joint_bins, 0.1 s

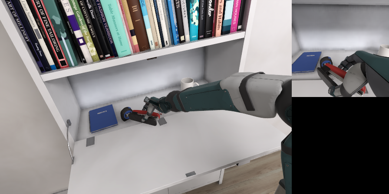R joints 70 7 114 5 54, 291 -540 100, 60 -24 -76, -35 -94 3, 53, tips 15 13 124, 20 82 126, 4 80 125. Torso joints 475. Camera 379 73 578, -15 -84 -53, -96 25 -13

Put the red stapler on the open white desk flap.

124 119 139 126 129 101 128 128 128 128 128 128 128 128 128 128
